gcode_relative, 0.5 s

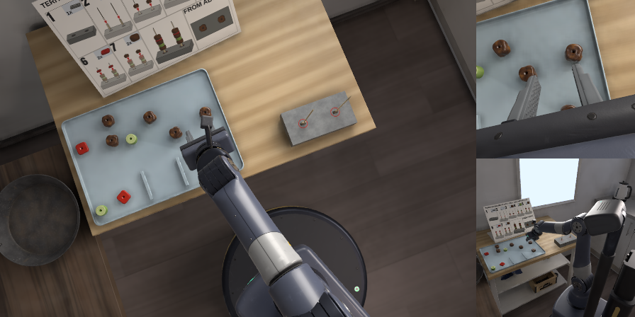R 567 -80 914, 60 -17 -78, -27 -96 0, 44. Base. Camera 360 -41 1869, 10 -7 -99, -66 -75 -1

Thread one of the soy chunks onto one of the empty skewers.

G91 G1 X50.9 Y44.6 Z-16.5 A0.0 B0.5 C0.7 S44.0
